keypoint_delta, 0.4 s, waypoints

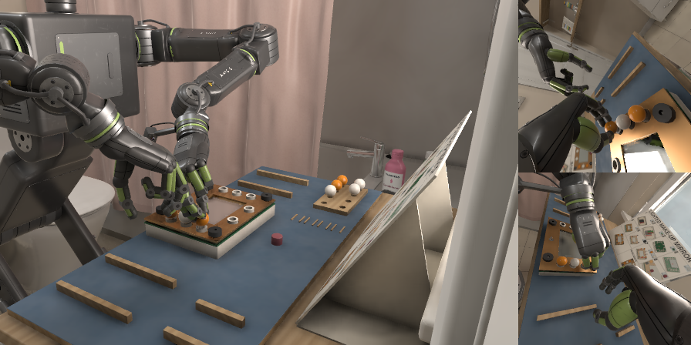R -160 285 609, -1 100 0, 91 1 42, 37, tips 15 21 124, 24 73 125, 6 73 125, -10 40 66, -21 39 59. L -97 337 713, 40 89 -24, 30 12 95, 14, tips 15 -32 124, 24 -61 125, 6 -60 125, -10 -43 56, -22 -42 51. Base. Camera 423, 1 34 94, 100 -3 0

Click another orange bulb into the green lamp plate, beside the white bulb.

R500500500496499498505500502m500500500r500500499l500500500 L497504501500496486508500511t501491497i499508497m500503499r500500500l501501500 B500500500
